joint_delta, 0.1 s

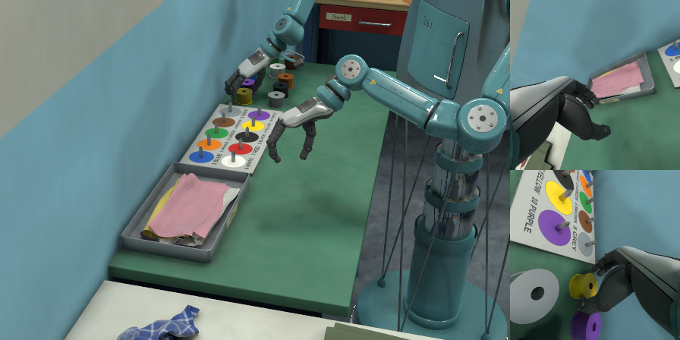R joints 78 75 -123 102 3 -35 71, 425 -477 38, 9 -40 -91, 98 21 0, 65, tips 15 7 124, 22 86 125, 4 87 125. L joints 47 24 -53 99 13 -77 51, 554 108 148, 13 0 -99, -99 5 -13, 50, tips 15 -15 124, 21 -79 125, 4 -79 125. Torso joints 389. Base. Camera 1188 1389 917, -34 -80 -49, -92 38 2

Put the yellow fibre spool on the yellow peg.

R476485507480476504528501t500500500i500500500m500500500 L500500500500500500500501t500500500m500500500
